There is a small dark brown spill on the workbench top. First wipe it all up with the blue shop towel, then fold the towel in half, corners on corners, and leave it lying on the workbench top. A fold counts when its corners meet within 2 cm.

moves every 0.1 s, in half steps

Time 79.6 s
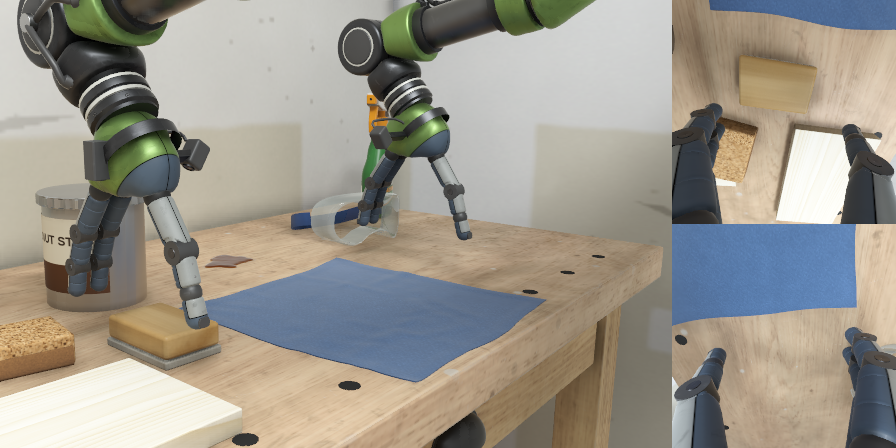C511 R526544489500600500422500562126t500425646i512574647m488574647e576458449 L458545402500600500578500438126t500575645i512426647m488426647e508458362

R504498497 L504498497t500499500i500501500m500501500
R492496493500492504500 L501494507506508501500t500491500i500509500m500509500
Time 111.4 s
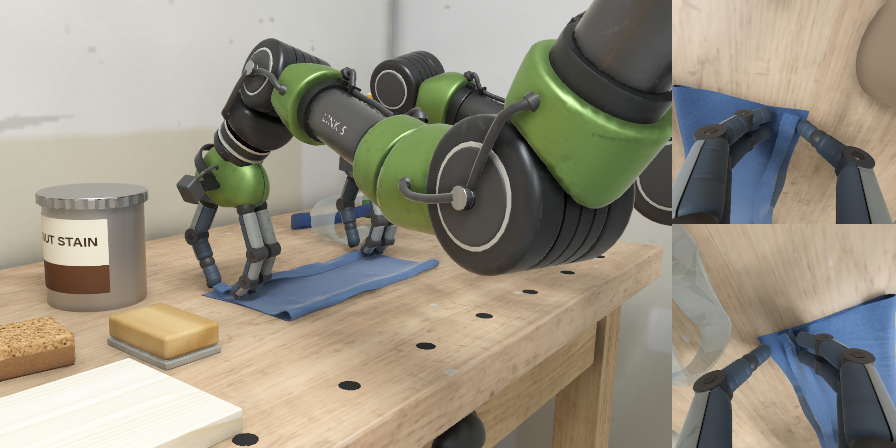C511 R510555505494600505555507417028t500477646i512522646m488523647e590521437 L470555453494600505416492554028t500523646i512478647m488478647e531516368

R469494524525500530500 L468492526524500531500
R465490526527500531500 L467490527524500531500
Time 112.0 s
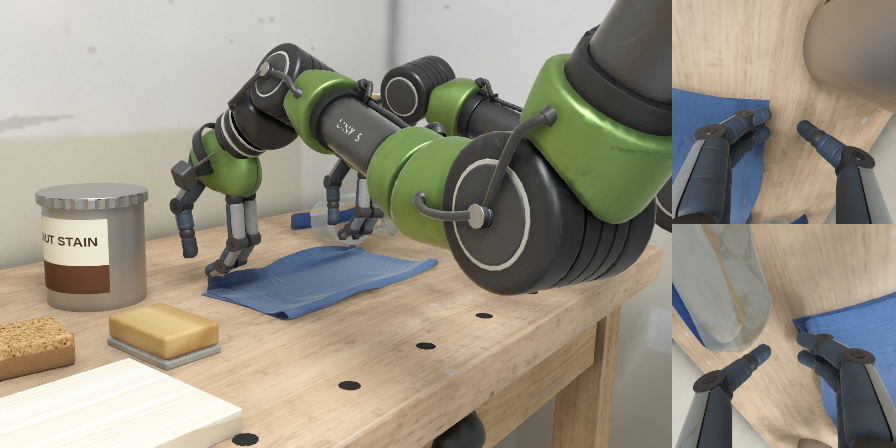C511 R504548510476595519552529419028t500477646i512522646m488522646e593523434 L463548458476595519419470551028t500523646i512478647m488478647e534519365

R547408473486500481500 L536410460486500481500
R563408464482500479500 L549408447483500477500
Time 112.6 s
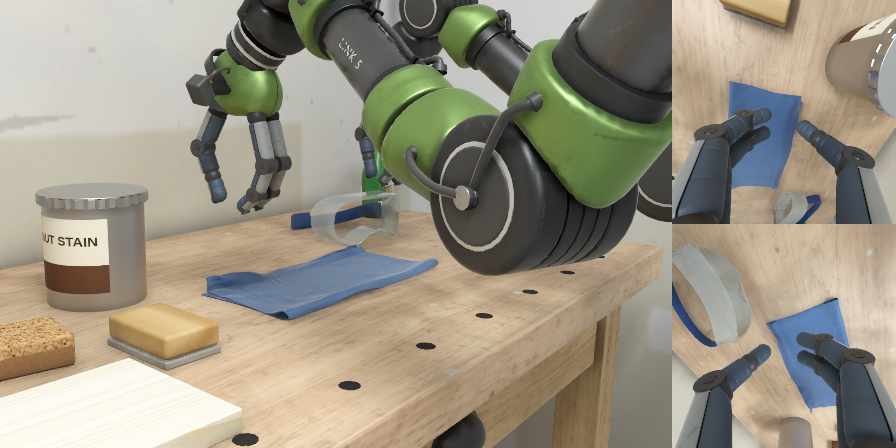C511 R517529502492599507555510417028t500477646i512522646m488522646e590520438 L473529447492599507416490553028t500523646i512478647m488478647e532516368

R512484491
hold
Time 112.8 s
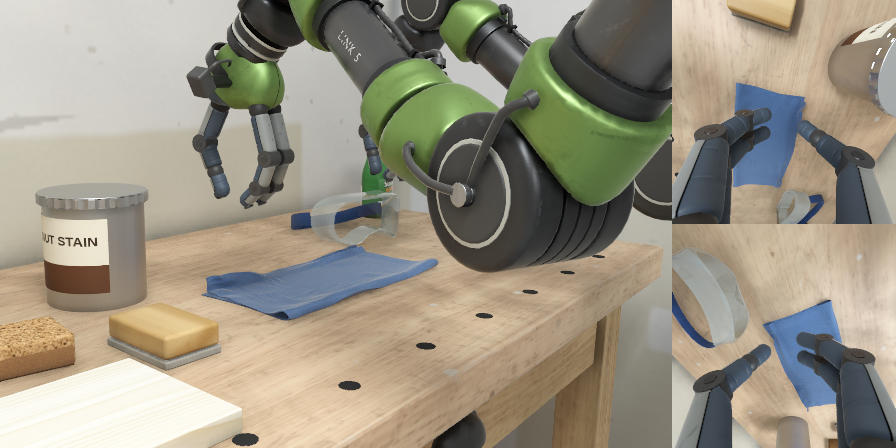C511 R518528502493600505555508417028t500477646i512522646m488522646e589520438 L474528446493600505416491554028t500523646i512478647m488478647e531516369

R501496498
hold
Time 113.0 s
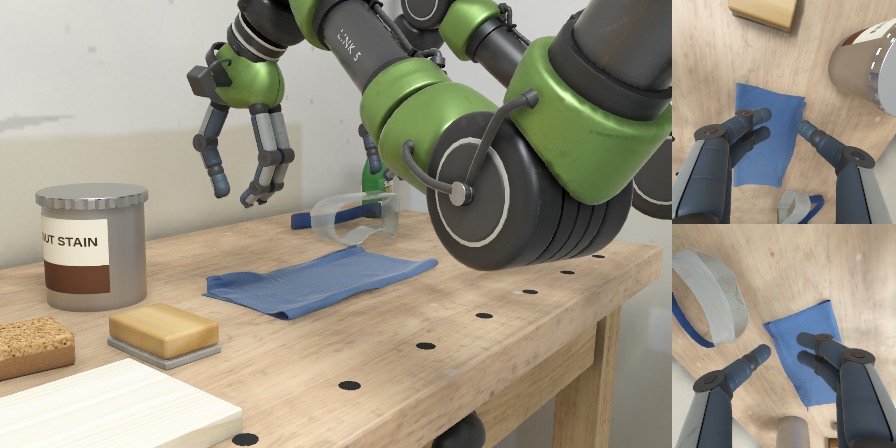C511 R518528502493600505555508417028t500477646i512522646m488522646e589519439 L474528446493600505416492554028t500523646i512478647m488478647e531516369

hold
L496512507504500505500
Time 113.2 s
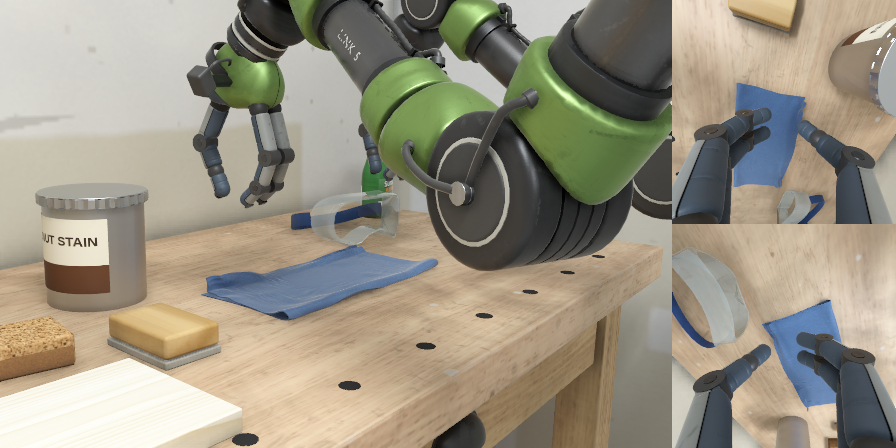C511 R518528502493600505555508417028t500477646i512522646m488522646e589519439 L474528446493600505416492554028t500523646i512478647m488478647e531516369

L489528517509504512500
L479552530515506522500
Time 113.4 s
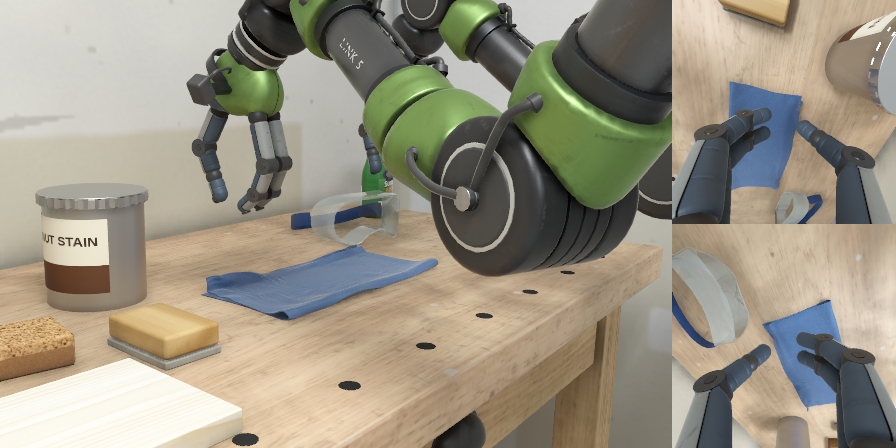C511 R518528502493600505555508417028t500477646i512522646m488522646e589519439 L473530448490599508417487554028t500523646i512478647m488478647e532516368

L472570539520510529500
L466580545525510534500
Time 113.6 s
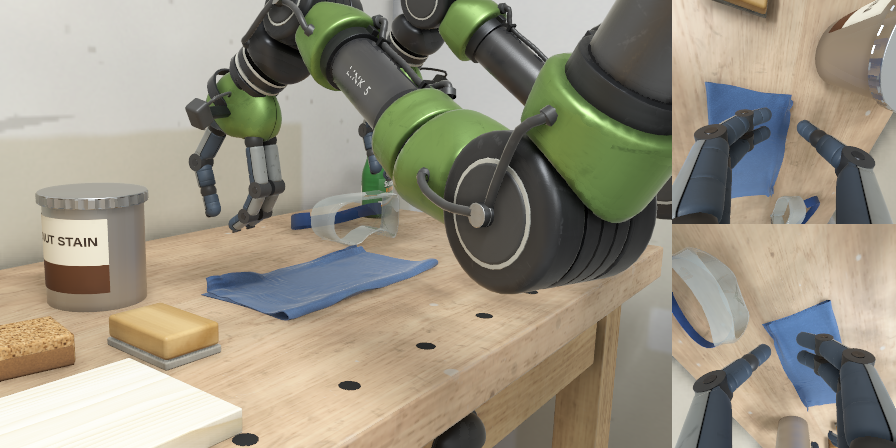C511 R518528502493600505555508417028t500477646i512522646m488522646e589519439 L471535451484598512419480555028t500523646i512478647m488478647e534518366

L465582547525510534500
L470570538520508527500
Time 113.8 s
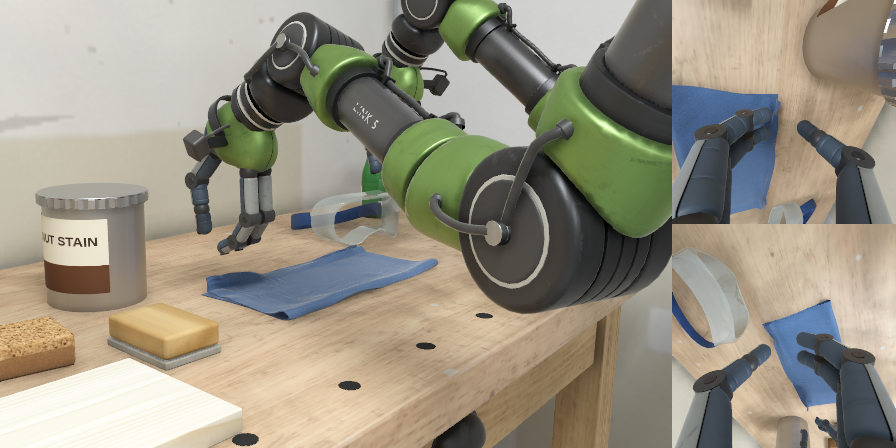C511 R518528502493600505555508417028t500477646i512522646m488522646e589519439 L467544456473594521425466556028t500523646i512478647m488478647e536521363

L478558527
L481542517507502508500
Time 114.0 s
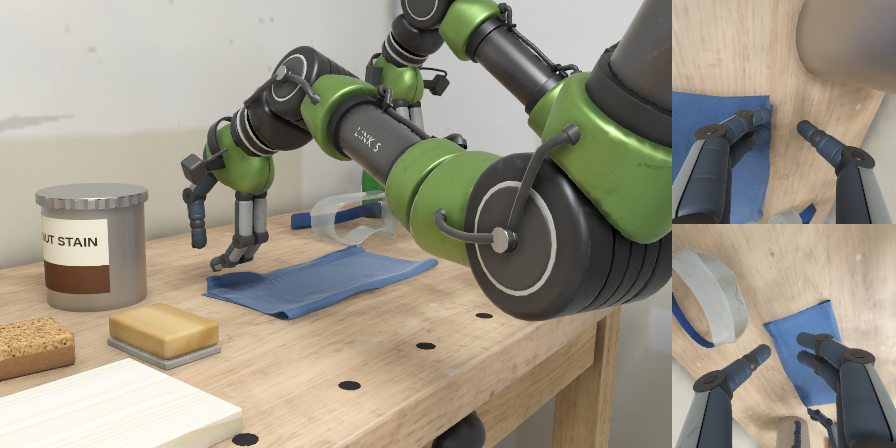C511 R518528502493600505555508417028t500477646i512522646m488522646e589519439 L465548459469592524427461556028t500523646i512478647m488478647e537521362

L484532512
L485526510
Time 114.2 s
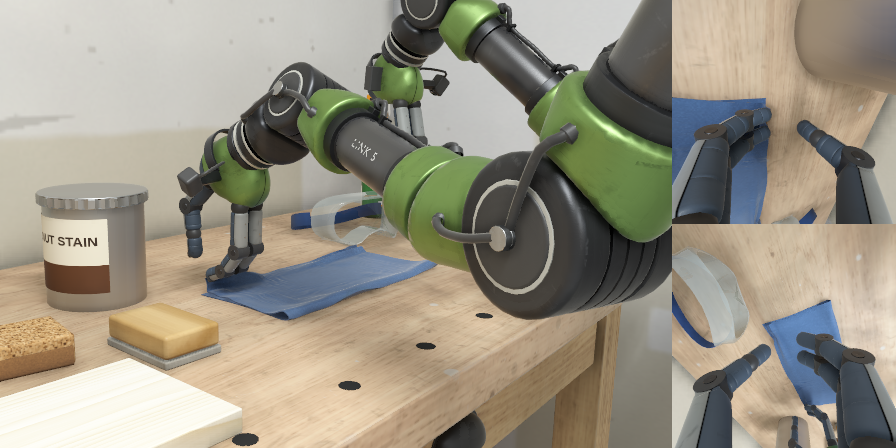C511 R518528502493600505555508417028t500477646i512522646m488522646e589519439 L463551460468591525427460556028t500523646i512478647m488478647e536521362

L485522510
L485520510
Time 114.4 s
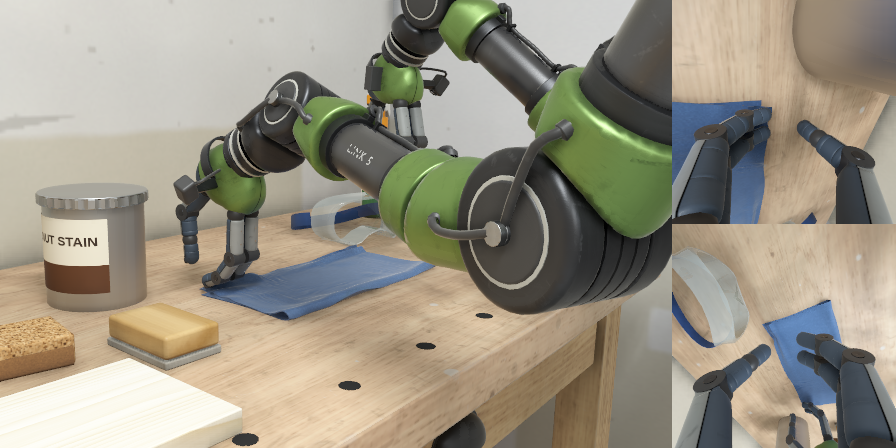C511 R518528502493600505555508417028t500477646i512522646m488522646e589519439 L462553461468591525427459555028t500523646i512478647m488478647e536521363

L486516508
L493510505
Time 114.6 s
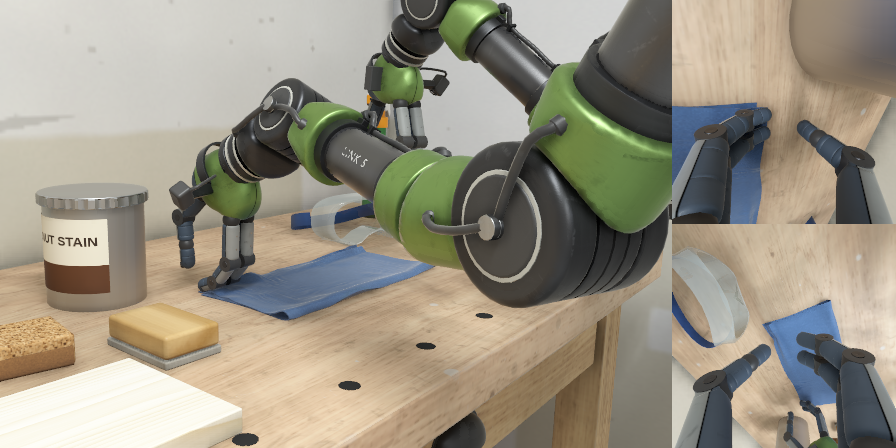C511 R518528502493600505555508417028t500477646i512522646m488522646e589519439 L460554462468591525427459555028t500523646i512478647m488478647e535520364

hold
hold
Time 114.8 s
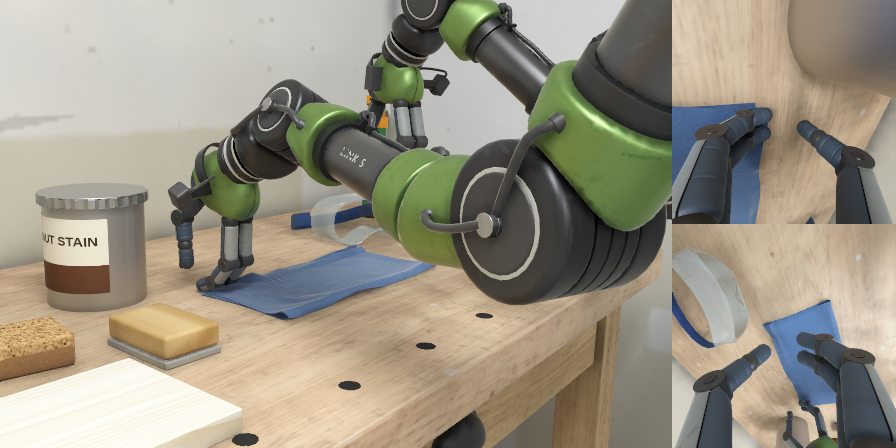C511 R518528502493600505555508417028t500477646i512522646m488522646e589519439 L460555462468591525427459555027t500523646i512479646m488479646e535520364

Li500499500
Li500498500m500499500
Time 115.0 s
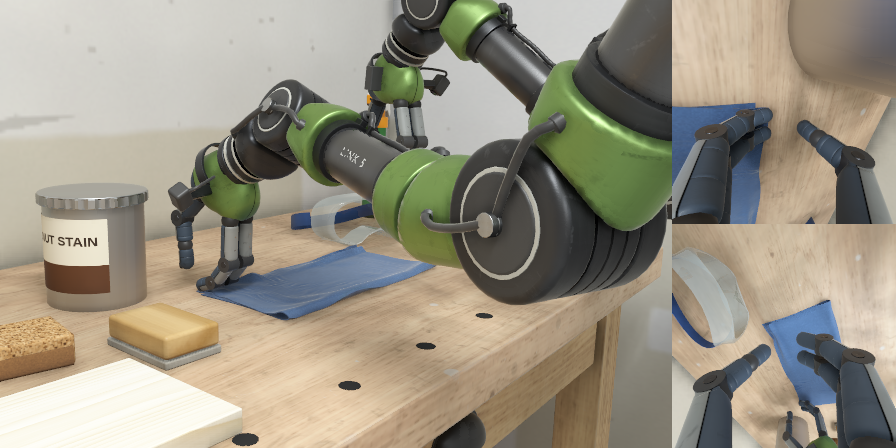C511 R518528502493600505555508417028t500477646i512522646m488522646e589519439 L460555462468591525427459555027t500523646i512479646m488479646e535520364

hold
L502502496
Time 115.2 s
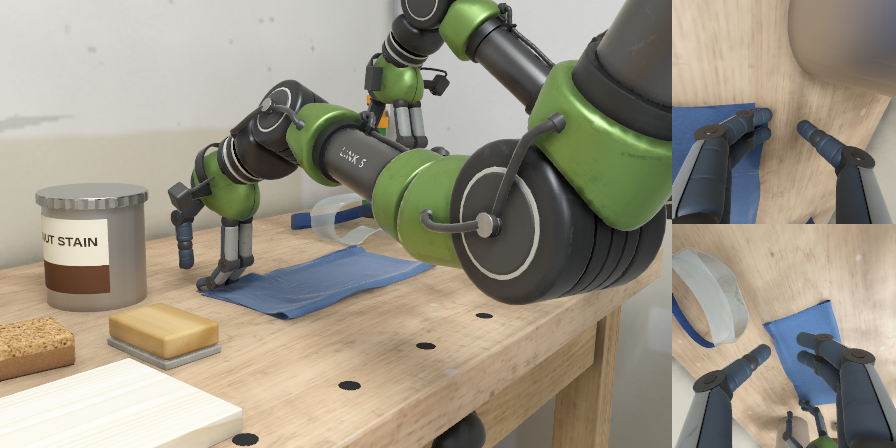C511 R518528502493600505555508417028t500477646i512522646m488522646e589519439 L460555462468591525427459555027t500523646i512479646m488479646e535520364

L502502492i500498501
L504502489m500498501
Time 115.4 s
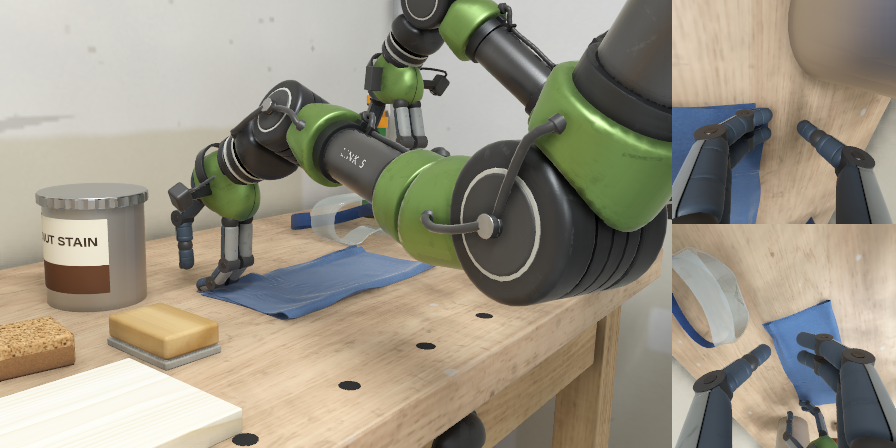C511 R518528502493600505555508417028t500477646i512522646m488522646e589519439 L460555462468591525427459555027t500523646i512479646m488479646e535520364

L503502486
L505494487i500497501
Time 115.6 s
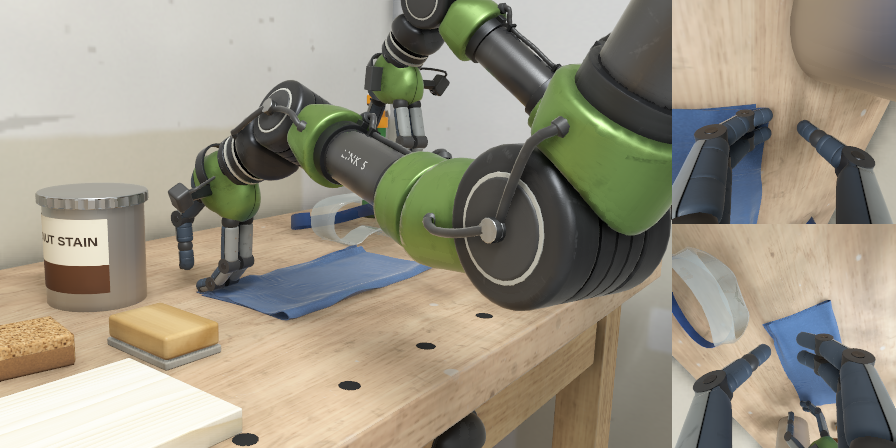C511 R518528502493600505555508417028t500477646i512522646m488522646e589519439 L461555461468591525427459555027t500523646i512479646m488479646e535520363

L503478490
L506458489499500497500i500497501
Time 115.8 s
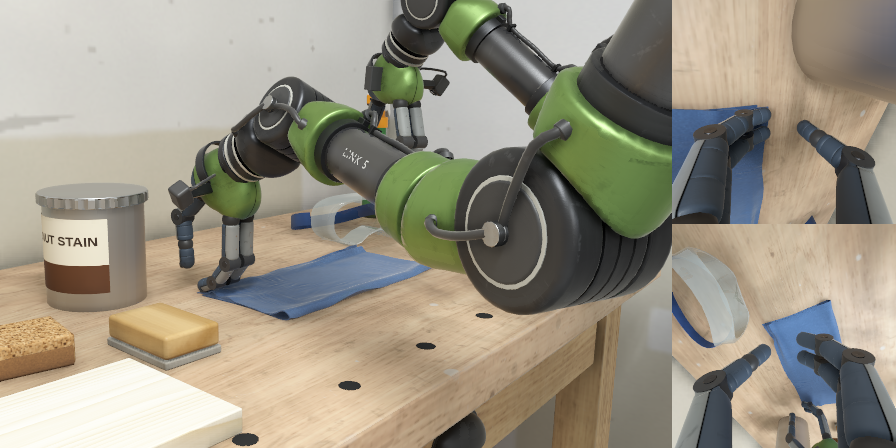C511 R518528502493600505555508417028t500477646i512522646m488522646e589519439 L461553460468591525427460555029t500523646i512477647m488477647e535521362

L512436486496500495500i500499500
L523422474492498489500i500501500m500501500
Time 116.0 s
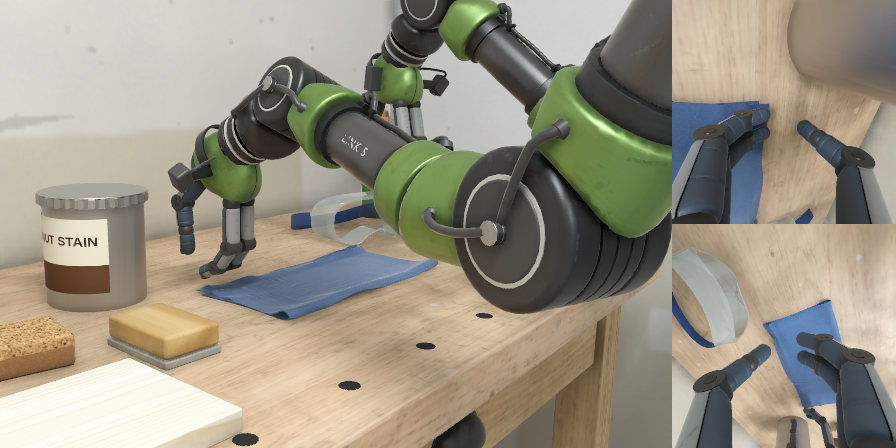C511 R518528502493600505555508417028t500477646i512522646m488522646e589519439 L462548459470592524427461556029t500523646i512477647m488477647e535521363

L538416459486496481500
L549414449482494474500
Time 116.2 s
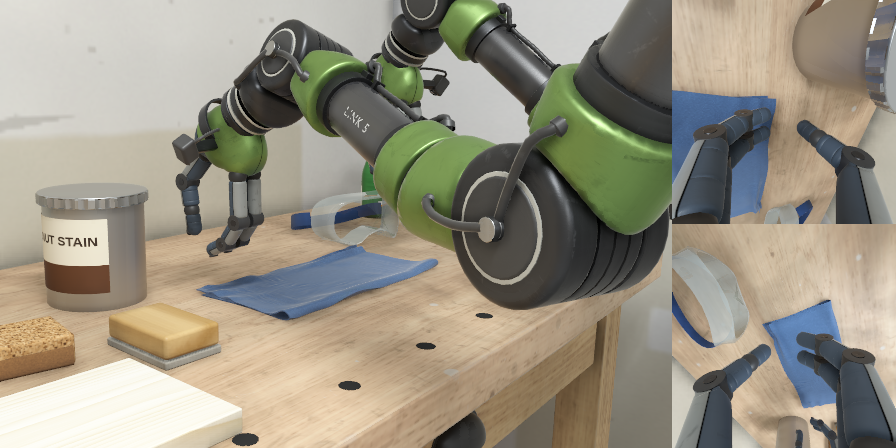C511 R518528502493600505555508417028t500477646i512522646m488522646e589519439 L465541456475595520424468556028t500523646i512477647m488478647e535520363

L551416444480494473500
L549426449481496476500
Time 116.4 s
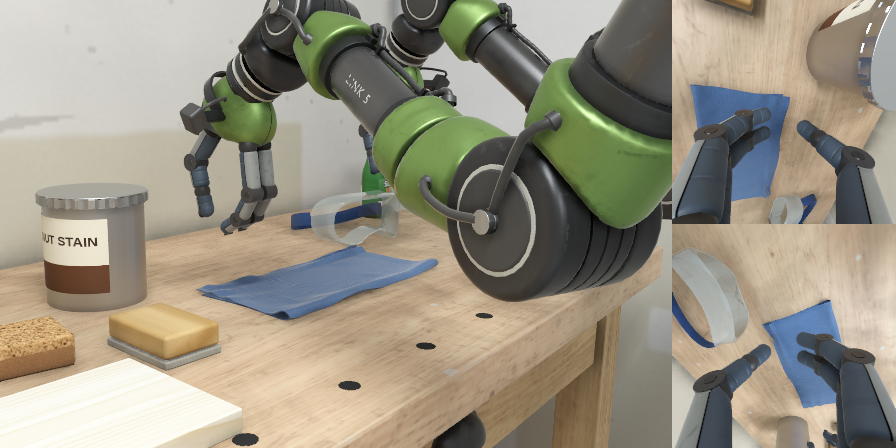C511 R518528502493600505555508417028t500477646i512522646m488522646e589519439 L469534451482597515421477556028t500523646i512478647m488478647e534519364

L538442459486496481500
L527462472490498485500
